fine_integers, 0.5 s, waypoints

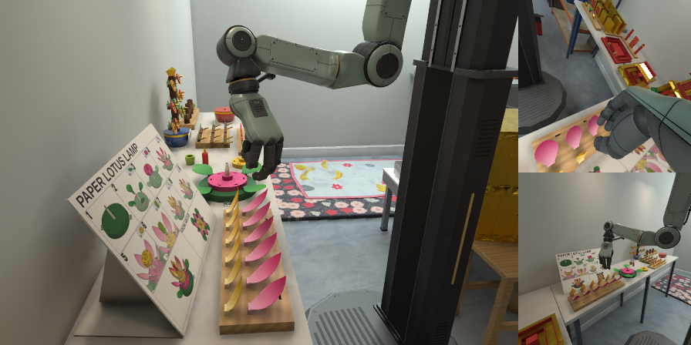R 423 90 196, 15 -22 -96, -38 88 -26, 21, tips 19 35 149, 31 74 150, 8 74 150, -13 49 80. Base. Camera 572 877 517, -18 -91 -38, -98 20 0
42280,9032,19624,-6244,29539,-3844,2083,1917,3451,14881,3083,7445,15033,826,7443,14989,-1310,4877,7967,0,0,0

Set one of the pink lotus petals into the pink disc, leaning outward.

41271,18945,16209,-13600,26046,-4003,1868,1926,3734,14877,3071,7517,15008,825,7525,14985,-1310,4828,7990,-10,0,3
